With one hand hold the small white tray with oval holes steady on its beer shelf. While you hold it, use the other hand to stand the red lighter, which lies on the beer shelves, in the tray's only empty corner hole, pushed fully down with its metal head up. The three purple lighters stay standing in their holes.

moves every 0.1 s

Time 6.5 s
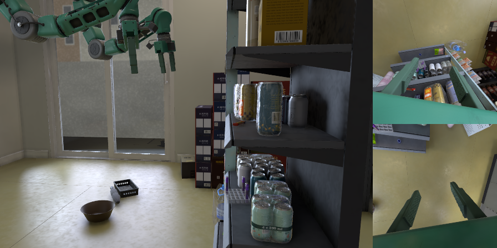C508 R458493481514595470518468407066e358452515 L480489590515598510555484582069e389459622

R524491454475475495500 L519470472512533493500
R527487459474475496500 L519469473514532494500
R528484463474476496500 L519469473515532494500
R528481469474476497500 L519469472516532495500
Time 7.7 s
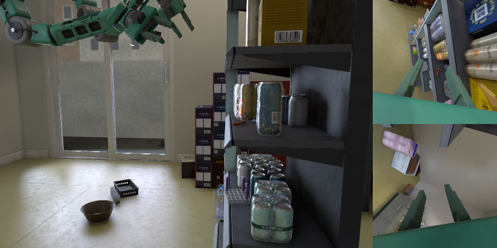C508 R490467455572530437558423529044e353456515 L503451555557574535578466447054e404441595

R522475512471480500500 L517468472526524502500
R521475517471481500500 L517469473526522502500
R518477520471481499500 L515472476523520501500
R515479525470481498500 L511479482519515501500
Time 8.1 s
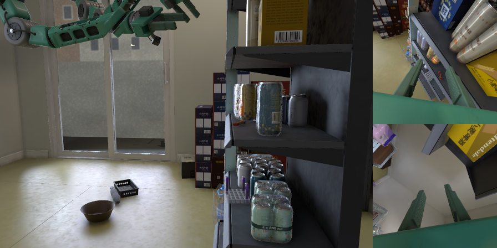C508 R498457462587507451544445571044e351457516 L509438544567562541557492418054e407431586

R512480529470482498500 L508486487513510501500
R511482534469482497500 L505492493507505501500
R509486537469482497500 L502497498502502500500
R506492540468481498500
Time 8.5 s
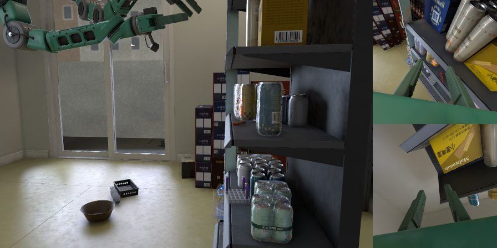C508 R502451477596488476522483596044e350459516 L511435542569559542552500414054e408427583

R502495542468482498500
R498499544469482496500
R495501546469482495500
R491504546469482493500
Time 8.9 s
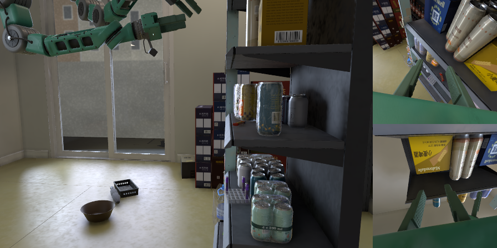C508 R501450495598480509497527596044e349463516 L511436542569559542552500414054e408428583

R487506546470482492500
R483511545471482492500
R480514545471481491500
R476519543471481490500
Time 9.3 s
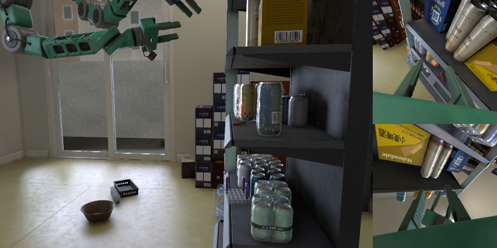C508 R494455514589480542480565573044e348463516 L511436542569559542552500415054e408428583

R473522541471481489500
R469526539472481489500
R467528536473480488500
R466530531475480489500
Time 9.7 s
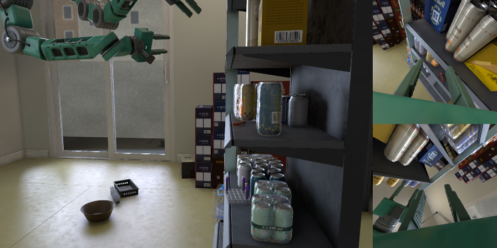C508 R482467529571490570478591536044e348463517 L511436542569559542552500415054e408428583

R467529526478482490500
R474524520483485492500
R482518514489489494500
R490509507494494497500
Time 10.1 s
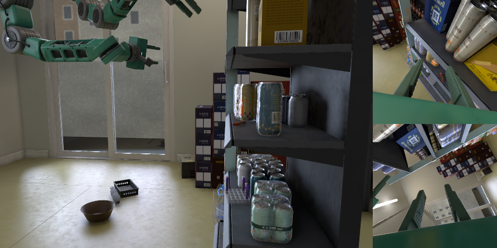C508 R472476537556500583483598511044e348464516 L511436542569559542552500415054e408428583

hold
R499500500
hold
hold
B504501494
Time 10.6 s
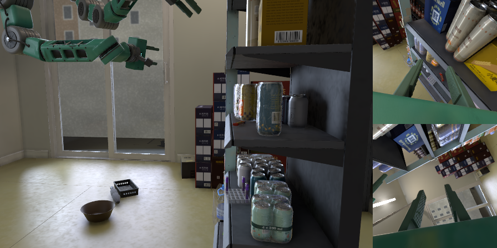C508 R471476537556501583483598510044e348464516 L511436542569559542552500415054e408428583

B515502479
B527503461
B535503449
B535503451
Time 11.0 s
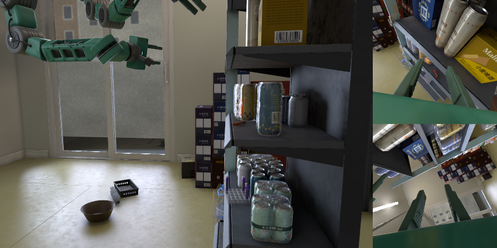C508 R477476526563501577484598512044e352464517 L516435527573559535544500410054e418428578

B524502463
B509501482
hold
hold
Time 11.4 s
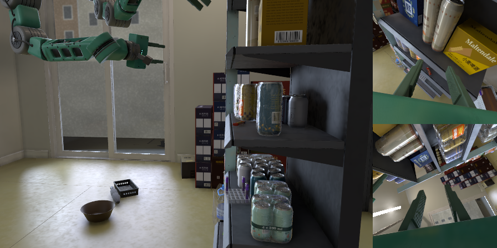C508 R479476517568501573485598513044e354464517 L519435515575559530537500407054e424428573

hold
hold
hold
hold
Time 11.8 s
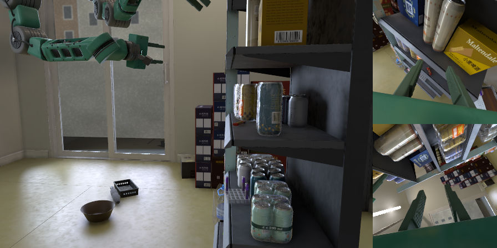C508 R479476518568501573485598513044e354464517 L519436516575559530537500407054e424428573

hold
hold
R500502500 L500502500
R500505500e500505500 L500505500e500505500
R500508500e500509500 L500509500e500509500
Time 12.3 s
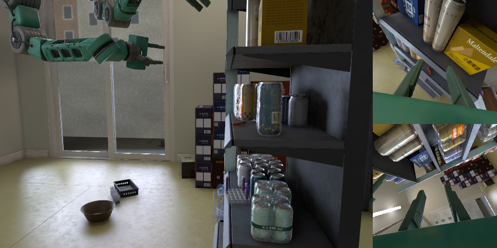C508 R479477518568501573485598513044e354464517 L519436516575559530537500407054e424428573

R500511500e500513500 L500512500e500512500
R500514500e500515500 L500514500e500515500
R500518500e500519500 L500518500e500519500
R500521500e500521500 L500521500e500521500
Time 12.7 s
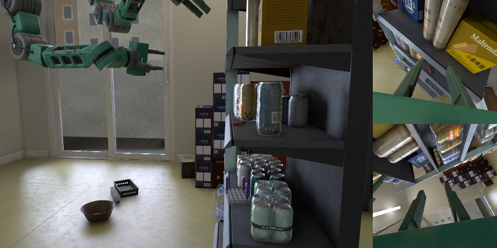C508 R479483518568501573485598513044e354470517 L519443516575559530537500407054e424435573

R500524500e500522500 L500523500e500522500
R500527500e501522500 L500527500e499524501
R500525500e500522500 L500525500e499523501
R500523500e500522500 L500524500e500522500
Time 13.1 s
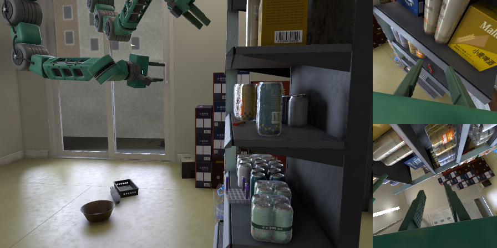C508 R479493518568501573485598513044e354479517 L519453516575559530537500407054e424444574

R500523500e500522500 L500522500e500522500
R500523500e500522500 L500523500e500523500
R500522500e500522500 L500522500e500522500
R500522500e500522500 L500522500e500522500
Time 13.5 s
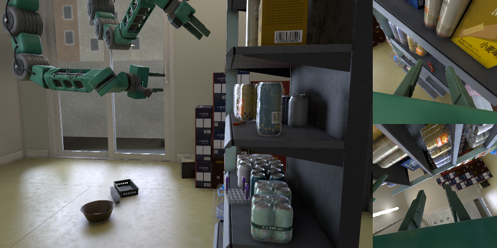C508 R479503518568501573485598513044e354489517 L519462516575559530537500407054e424453574

R500520500e500522500 L500520500e500522500
R500521500e500522500 L500521500e500522500
R500521500e500522500 L500521500e500521500
R500522500e500522500 L500523500e500522500
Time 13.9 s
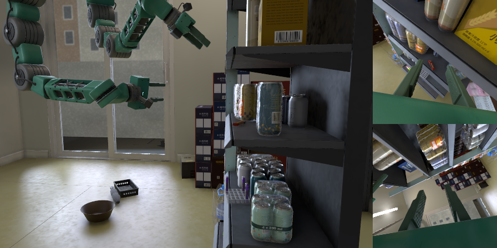C508 R479512518568501573485598513044e354498517 L519471516575559530537500407054e424462574

R500521500e500522500 L500521500e500522500
R500523500e500522500 L500522500e500522500
R500522500e500522500 L500522500e500522500
R500521500e500522500 L500522500e500522500
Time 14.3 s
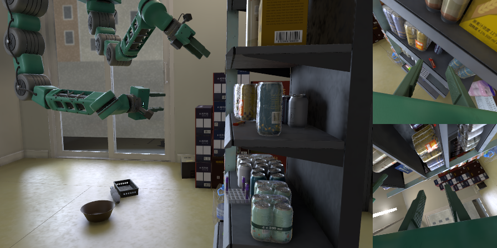C508 R479521518568501573485598513044e354507517 L519481516575559530537500407054e424472574

R500522500e500522500 L500522500e500522500
R500523500e500522500 L500522500e500522500
R500522500e500522500 L500522500e500522500
R500520500e500522500 L500521500e500522500
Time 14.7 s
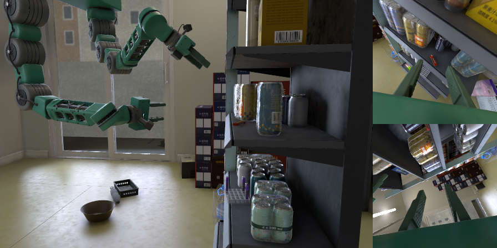C508 R479530518568501573485598513044e354516517 L519490516575559530537500407054e424481574

R500522500e500522500 L500522500e500522500
R500523500e500522500 L500522500e500522500
R500521500e500522500 L500521500e500521500
R500521500e500521500 L500521500e500521500
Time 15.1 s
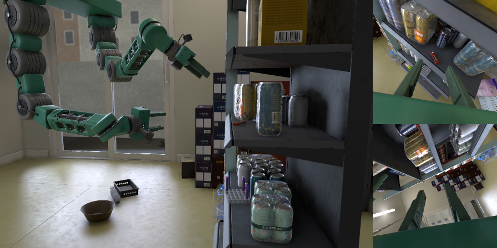C508 R479539518568501573485598513044e354525517 L519498516575559530537500407054e424490574

R500521500e500521500 L500522500e500522500
R500522500e500521500 L500522500e500522500
R500521500e500521500 L500520500e500521500
R500521500e500521500 L500521500e500521500
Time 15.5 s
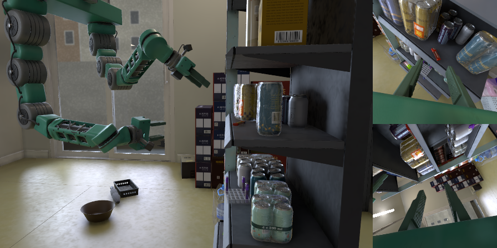C508 R479547518568501573485598513044e354534517 L519506516575559530537500407054e424499574

R500521500e500521500 L500521500e500521500
R500521500e500521500 L500521500e500521500
R500520500e500521500 L500521500e500521500
R500521500e500521500 L500521500e500521500
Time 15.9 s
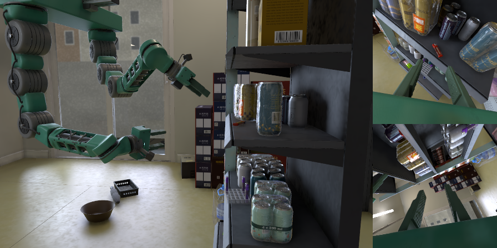C508 R479557518568501573485598513044e354543517 L519516516575559530537500407054e424507574

R500521500e500521500 L500521500e500521500
R500521500e500521500 L500521500e500521500
R500520500e500521500 L500520500e500520500
R500521500e500521500 L500520500e500521500
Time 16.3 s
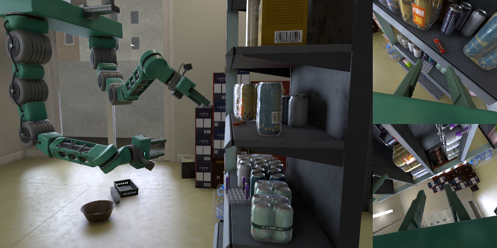C508 R479565518568501573485598513044e354551517 L519525516575559530537500407054e424516574

R500521500e500522500 L500521500e500522500
R500519500e500522500 L500519500e500521499
R500516500e499522500 L500516500e501519499
R500513500e499518500 L500513500e500516499
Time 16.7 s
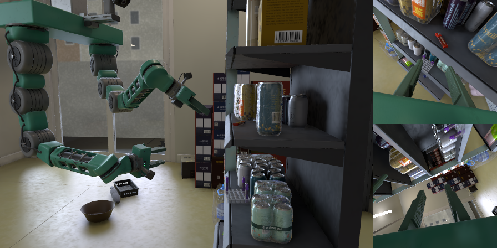C508 R479573518568501573485598513044e354560517 L519533516575559530537500407054e424524573

R500510500e500512500 L500510500e500511500
R500506500e500506500 L500506500e500506500
R500503500
hold
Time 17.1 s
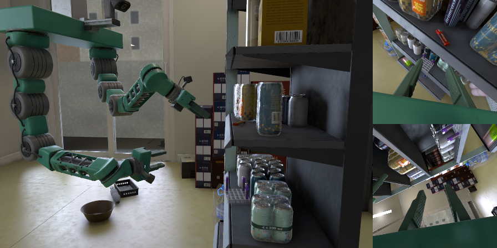C508 R479576518568501573485598513044e354564517 L519535516575559530537500407054e424528573

hold
L505502499
L512504498
L523505499
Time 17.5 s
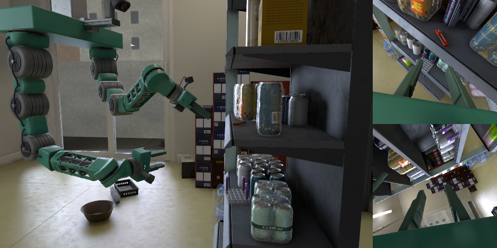C508 R479576518568501573485598513044e354564517 L520536516575559530537500407054e425526573

L532506501
L538506504
L540505508
L538503511
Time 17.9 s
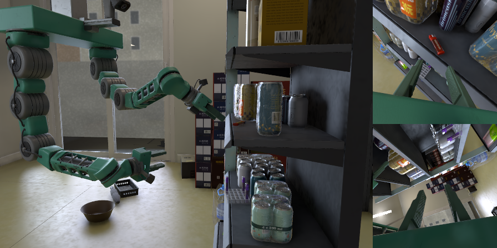C508 R479576518568501573485598513044e354564517 L535538517575559531538500407054e432519572

L534501512
L527500511
L522500509
L515500506
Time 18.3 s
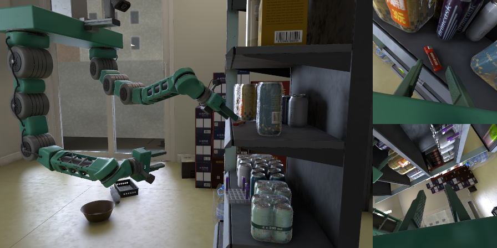C508 R479576518568501573485598513044e354564517 L546538521575559530538500407054e439514573

L509500504
hold
hold
L500500500
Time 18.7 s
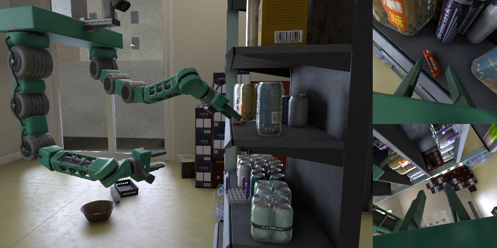C508 R479576518568501573485598513044e354564517 L550538522575559530537500407054e440513573

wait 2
L502501500
L504503501
L506506502
L508507503500499500500
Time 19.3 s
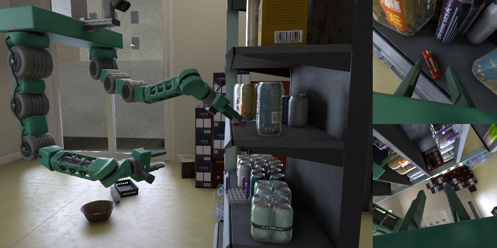C508 R479576518568501573485598513044e354564517 L551540523575559530537500407054e440512573

L507508503
L505507501
L502507500
L500504500
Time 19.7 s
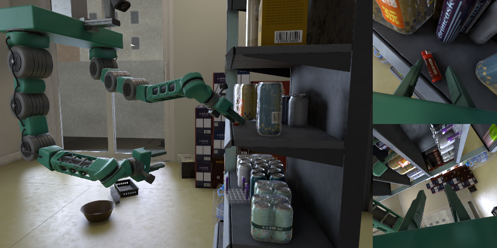C508 R479576518568501573485598513044e354564517 L553542523575559531538500408054e442509573

hold
L500501500
hold
L500500500500500500460
